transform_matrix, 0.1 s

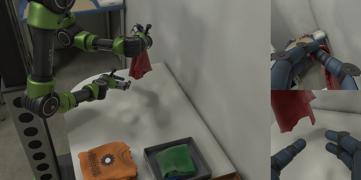R 374 24 185, 83 33 -44, 36 -93 0, 31, tips 0 -25 145, 12 23 147, -12 23 147. L 476 106 436, 17 99 -2, 89 -16 -44, 0, tips 0 2 145, 12 -3 146, -12 -5 146. Base. Camera 62 -1128 1152, 23 72 -65, 95 -30 0
right matrix: 0.413 0.365 0.834 0.374 0.159 -0.931 0.328 0.024 0.897 -0.003 -0.443 0.185; gripper: 0.031; thumb: 0.000 -0.025 0.145; index: 0.012 0.023 0.147; middle: -0.012 0.023 0.147
left matrix: 0.433 0.886 0.167 0.476 -0.060 -0.157 0.986 0.106 0.899 -0.437 -0.015 0.436; gripper: 0.000; thumb: 0.000 0.002 0.145; index: 0.012 -0.003 0.146; middle: -0.012 -0.005 0.146
base: 0.000 0.000 0.000

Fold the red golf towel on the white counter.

right matrix: 0.434 0.345 0.832 0.376 0.157 -0.939 0.307 0.029 0.887 -0.002 -0.462 0.185; gripper: 0.032; thumb: 0.000 -0.026 0.146; index: 0.012 0.024 0.147; middle: -0.012 0.024 0.147
left matrix: 0.451 0.885 0.115 0.477 -0.043 -0.108 0.993 0.106 0.891 -0.453 -0.010 0.437; thumb: 0.000 -0.027 0.124; index: 0.012 0.020 0.132; middle: -0.012 0.019 0.132
